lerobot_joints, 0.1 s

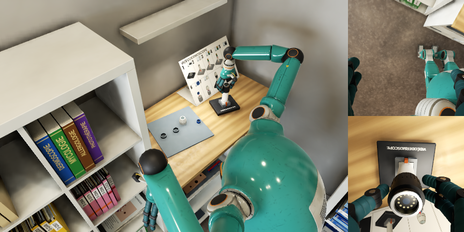R joints 79 129 -60 111 116 -79 -46, 356 -514 147, 1 0 -100, 60 80 1, 47, tips 0 -33 145, 12 31 147, -12 31 147. L joints 73 137 -8 118 -35 106 -55, 265 339 345, 1 -1 -100, 0 -100 1, 126, tips 0 75 145, 12 -74 147, -12 -74 147. Torso joints 382. Base. Camera 11 621 1120, 38 -59 -71, -87 -48 -6
{"right_j1.pos": 78.9, "right_j2.pos": 128.7, "right_j3.pos": -59.6, "right_j4.pos": 110.6, "right_j5.pos": 116.0, "right_j6.pos": -78.9, "right_j7.pos": -46.4, "right_grip.pos": 37, "right_thumb_x.pos": 0.0, "right_thumb_y.pos": -32.8, "right_thumb_z.pos": 145.3, "right_index_x.pos": 11.5, "right_index_y.pos": 31.0, "right_index_z.pos": 146.9, "right_middle_x.pos": -11.5, "right_middle_y.pos": 31.1, "right_middle_z.pos": 146.9, "left_j1.pos": 72.5, "left_j2.pos": 137.2, "left_j3.pos": -7.7, "left_j4.pos": 117.6, "left_j5.pos": -34.5, "left_j6.pos": 105.7, "left_j7.pos": -55.4, "left_grip.pos": 100, "left_thumb_x.pos": 0.0, "left_thumb_y.pos": 75.1, "left_thumb_z.pos": 145.4, "left_index_x.pos": 11.5, "left_index_y.pos": -74.1, "left_index_z.pos": 146.5, "left_middle_x.pos": -11.5, "left_middle_y.pos": -74.1, "left_middle_z.pos": 146.5, "t1.pos": 382.0, "forward.pos": 0.0, "left.pos": 0.0, "turn_left.pos": 0.0}

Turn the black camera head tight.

{"right_j1.pos": 80.9, "right_j2.pos": 128.3, "right_j3.pos": -61.0, "right_j4.pos": 110.5, "right_j5.pos": 115.6, "right_j6.pos": -79.7, "right_j7.pos": -71.2, "right_grip.pos": 37, "right_thumb_x.pos": 0.0, "right_thumb_y.pos": -32.6, "right_thumb_z.pos": 145.3, "right_index_x.pos": 11.5, "right_index_y.pos": 31.2, "right_index_z.pos": 146.9, "right_middle_x.pos": -11.5, "right_middle_y.pos": 30.9, "right_middle_z.pos": 146.9, "left_j1.pos": 72.5, "left_j2.pos": 137.2, "left_j3.pos": -7.7, "left_j4.pos": 117.7, "left_j5.pos": -34.5, "left_j6.pos": 105.7, "left_j7.pos": -55.3, "left_grip.pos": 100, "left_thumb_x.pos": 0.0, "left_thumb_y.pos": 75.1, "left_thumb_z.pos": 145.4, "left_index_x.pos": 11.5, "left_index_y.pos": -74.1, "left_index_z.pos": 146.5, "left_middle_x.pos": -11.5, "left_middle_y.pos": -74.1, "left_middle_z.pos": 146.5, "t1.pos": 382.0, "forward.pos": -0.2, "left.pos": -0.1, "turn_left.pos": 0.0}
